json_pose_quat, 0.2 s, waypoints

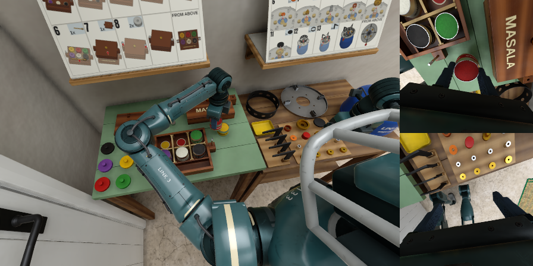R 320 -201 154, 0 0 -100, 0 -100 0, 110. L 464 188 105, 0 -1 -100, 92 -40 0, 49. Base. Camera 33 263 686, 54 -1 -84, -6 -100 -3
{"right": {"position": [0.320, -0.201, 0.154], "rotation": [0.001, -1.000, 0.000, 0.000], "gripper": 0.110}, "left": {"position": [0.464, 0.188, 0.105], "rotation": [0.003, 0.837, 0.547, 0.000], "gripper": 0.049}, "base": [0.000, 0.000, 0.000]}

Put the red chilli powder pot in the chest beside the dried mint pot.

{"right": {"position": [0.320, -0.201, 0.153], "rotation": [0.000, -1.000, 0.000, 0.000]}, "left": {"position": [0.437, 0.285, 0.112], "rotation": [-0.001, 0.837, 0.547, -0.001], "gripper": 0.040}}
